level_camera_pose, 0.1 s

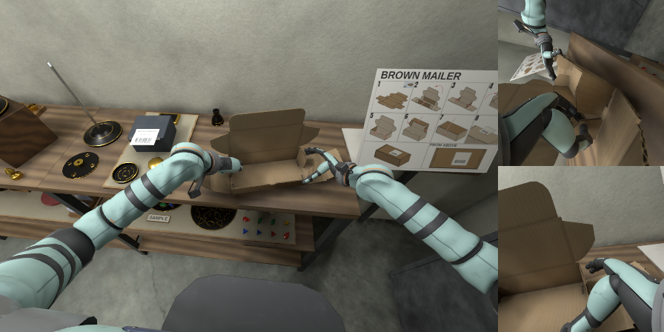R 165 526 389, -82 56 15, 23 8 97, 81, tips 14 -25 94, 18 102 96, 4 103 97. L -60 545 393, -7 85 52, -99 0 -13, 0, tips 15 -31 90, 16 -42 91, 6 -38 52. Base. Head 6 50. Camera 579, -1 80 59, 100 1 0
R541632347418556515523508597081t500500500i500500500m500500500 L485636348493585552401500487000t500500500i500500500m500500500 B500500500 E500500

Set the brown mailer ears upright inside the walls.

R541633349417555510521514597081t498502501 L485638349493586551401500487000t501488495i503513489
